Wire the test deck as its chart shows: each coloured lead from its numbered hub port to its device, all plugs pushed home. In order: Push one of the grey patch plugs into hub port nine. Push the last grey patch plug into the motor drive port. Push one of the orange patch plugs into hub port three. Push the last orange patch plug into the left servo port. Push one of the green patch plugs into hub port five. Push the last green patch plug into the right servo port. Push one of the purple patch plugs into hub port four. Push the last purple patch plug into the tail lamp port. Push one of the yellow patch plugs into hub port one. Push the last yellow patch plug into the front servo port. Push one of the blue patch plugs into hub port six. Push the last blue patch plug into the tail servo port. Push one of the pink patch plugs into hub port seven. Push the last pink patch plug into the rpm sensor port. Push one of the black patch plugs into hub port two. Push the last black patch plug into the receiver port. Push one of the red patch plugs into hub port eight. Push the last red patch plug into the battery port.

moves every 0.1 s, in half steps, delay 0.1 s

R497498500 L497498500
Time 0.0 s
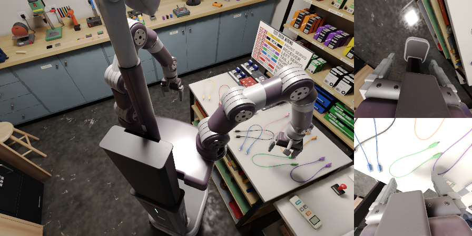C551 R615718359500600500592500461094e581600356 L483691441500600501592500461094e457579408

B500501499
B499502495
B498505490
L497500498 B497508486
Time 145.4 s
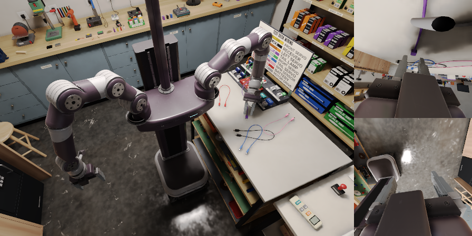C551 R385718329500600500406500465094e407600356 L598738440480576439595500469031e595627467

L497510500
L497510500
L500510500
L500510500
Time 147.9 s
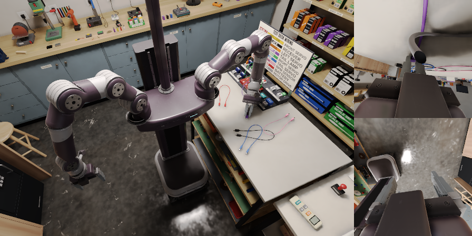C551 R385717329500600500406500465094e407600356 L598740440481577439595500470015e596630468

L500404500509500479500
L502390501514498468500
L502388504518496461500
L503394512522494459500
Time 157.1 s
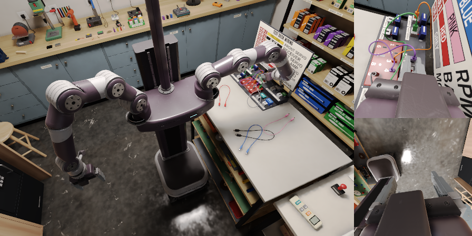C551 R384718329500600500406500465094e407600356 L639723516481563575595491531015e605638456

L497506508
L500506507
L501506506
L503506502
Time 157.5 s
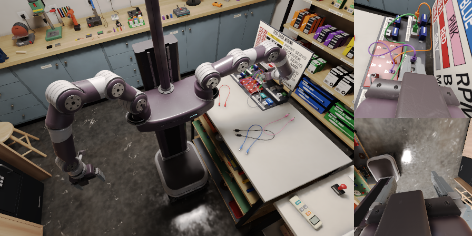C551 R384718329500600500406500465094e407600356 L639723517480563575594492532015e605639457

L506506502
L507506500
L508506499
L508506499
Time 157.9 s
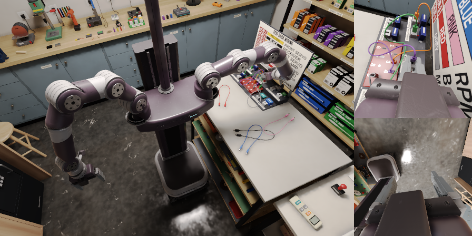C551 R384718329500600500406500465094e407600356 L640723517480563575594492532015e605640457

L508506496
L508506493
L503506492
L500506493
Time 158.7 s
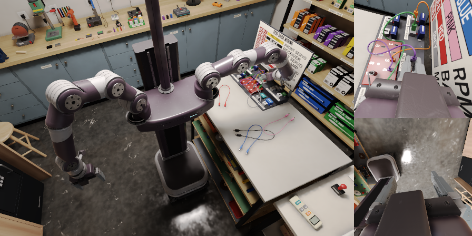C551 R384718329500600500406500465094e407600356 L641723516481563575595491532015e605640456

hold
L497506500
L496506499
L492506497
L491506495
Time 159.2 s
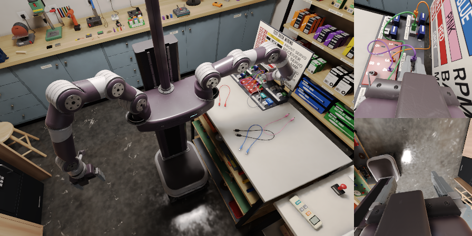C551 R384718329500600500406500465094e407600356 L641723516481563576595491531015e605640456

L488506496
L488506496
L488506496
L488504499
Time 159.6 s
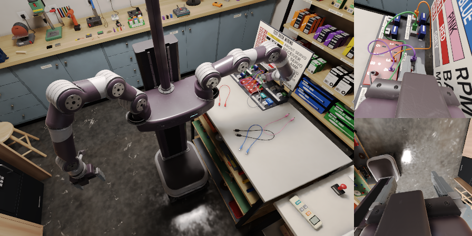C551 R385718329500600500406500465094e407600356 L640723515481563576595491531015e605638456

L493502502
L494504505
L492506504
L491504505
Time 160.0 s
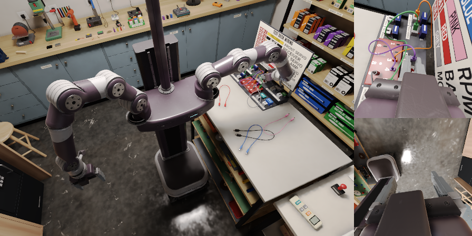C551 R385717329500600500406500465094e407600356 L639723515481563575595491531015e605638456

L488506509
L489506511
hold
L488506509
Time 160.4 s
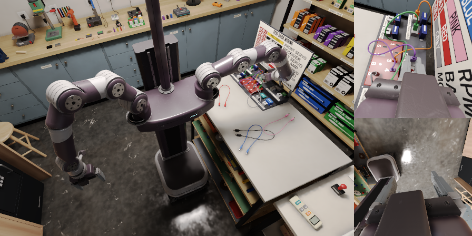C551 R385718329500600500406500465094e407600356 L639723515482563575595491531015e605638456

L489506511
hold
L491506508
L491506508
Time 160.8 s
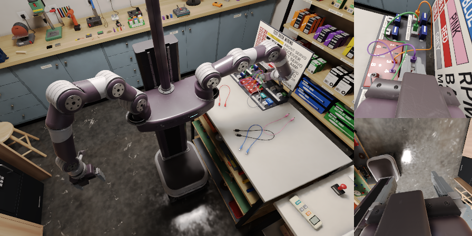C551 R385718329500600500406500465094e407600356 L639723516482564575595491531015e605638457

L491506511
L494506511
L495506509
L497506508
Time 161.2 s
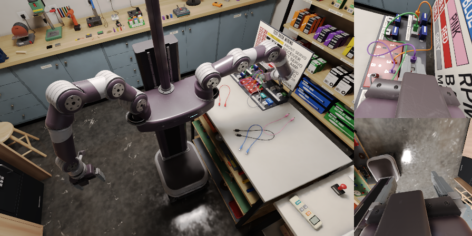C551 R385718329500600500406500465094e407600356 L639724516481564575595491531015e605638457

L498506506
L498506503
L499506502
L499506502
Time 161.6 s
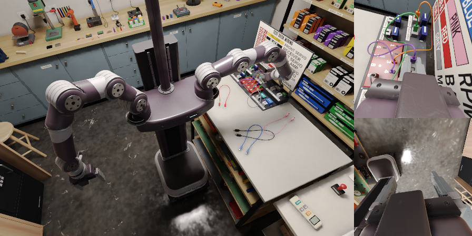C551 R384718329500600500406500465094e407600356 L639724516481563575594491532015e605639457

L498506503
hold
L497506500
hold
hold
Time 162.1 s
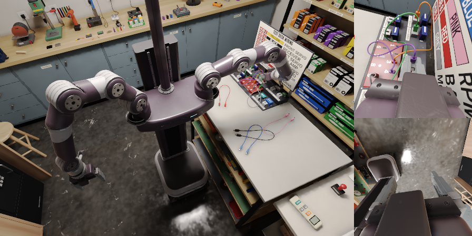C551 R384718329500600500406500465094e407600356 L639724516481563575594491532015e605639457

hold
L499508502
L502506501
L503506502
L503506502498500499500
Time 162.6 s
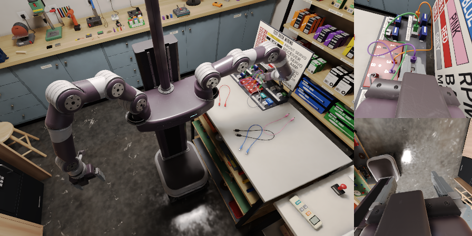C551 R384718329500600500406500465094e407600356 L639724516480563575594492532015e605639457

L506506502
L509506502
L510506500
L504506501
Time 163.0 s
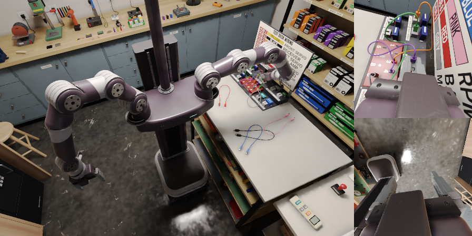C551 R384718329500600500406500465094e407600356 L639724516479563575594492533015e605640457

L502506501498500496500
L502506501498496499500
L500506500498496499500
L500506500498498499500
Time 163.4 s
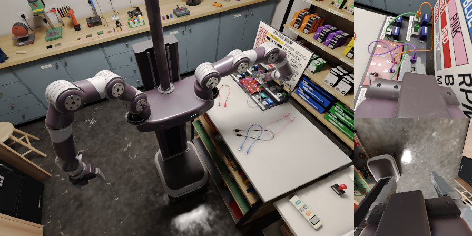C551 R384718329500600500406500465094e407600356 L639724516478563575593492535015e605641457

hold
L504504498
L508506496
L509506495498500499500
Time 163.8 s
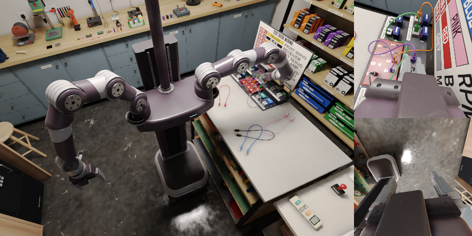C551 R384718329500600500406500465094e407600356 L639724516477563574593492535015e605641457

L509504492
L512504491
L513506490
L510506490497500498500
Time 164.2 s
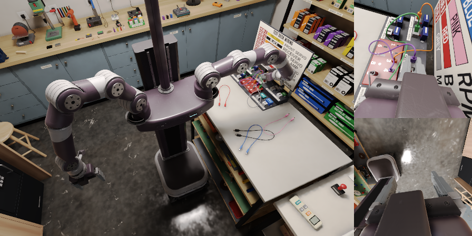C551 R384718329500600500406500465094e407600356 L639724516476562575593492536015e605642456

L506504495497498498500
L502504497497496498500
L498506499497496498500
L497506500497496498500
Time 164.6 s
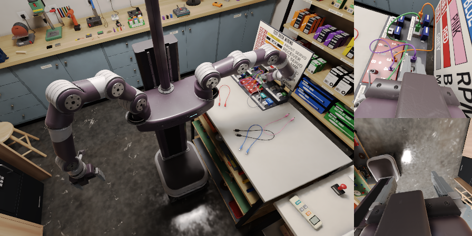C551 R384718329500600500406500465094e407600356 L639724516475562574592492539015e606643456

L494506501
hold
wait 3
L494506498
L495506496
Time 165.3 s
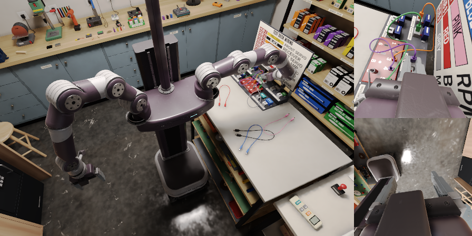C551 R385718329500600500406500465094e407600356 L639724516475563573591491540015e606643456

L494506495499500502500
L492506494
L490506493
L490506493
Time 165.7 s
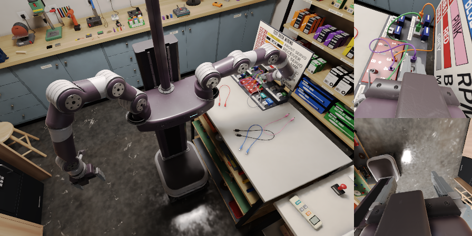C551 R385717329500600500406500465094e407600356 L639724516475562574592490539015e606642456

L490506490
L487506490
L486506489
L492506497496500502500
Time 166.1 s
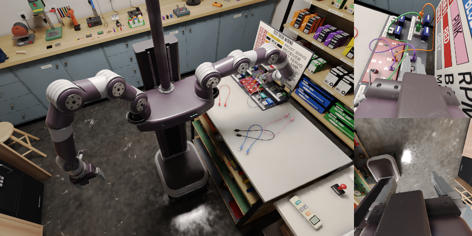C551 R385717329500600500406500465094e407600356 L639724515476562575592490538015e606641456

L496506499495504504500
L497506500496506502500
L497506500497508500500
hold
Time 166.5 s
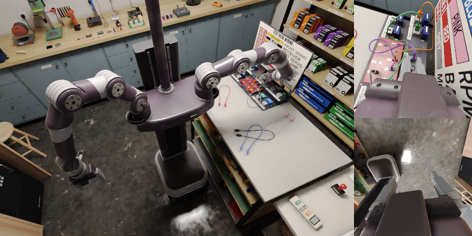C551 R384718329500600500406500465094e407600356 L639724515478563575593490535015e605641456

L498504499496504502500
L500506500
L500506500497504500500
L500506500500502500500
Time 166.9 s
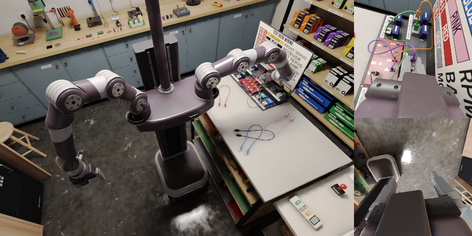C551 R384718329500600500406500465094e407600356 L639724515480563575594491533015e605640456

hold
L497504500497498500500
hold
L494506501
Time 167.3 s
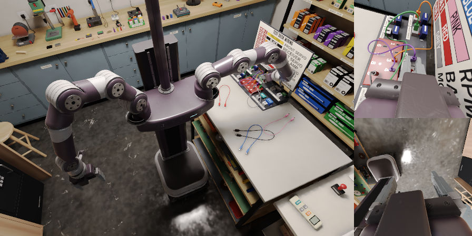C551 R384718329500600500406500465094e407600356 L639724515480563575594491533015e605640456

L493506500
L492506501
L490506503
L488506503
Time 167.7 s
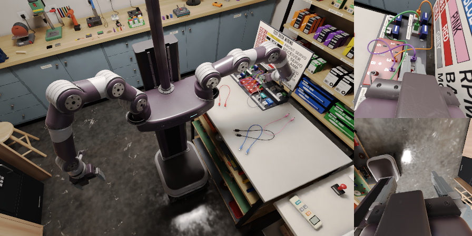C551 R385718329500600500406500465094e407600356 L639724515480563575594490533015e605639456

L485506503
L482506507
L481506508
L484506508499500504500
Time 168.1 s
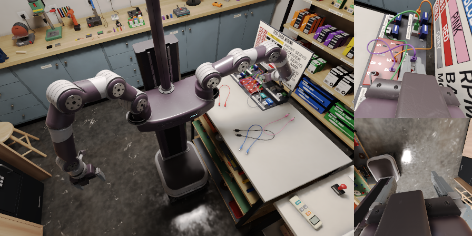C551 R385717329500600500406500465094e407600356 L639724515482564575594489532015e605638456

L488506506499502504500
L495506504499504504500
L498508503
L500506500500504503500
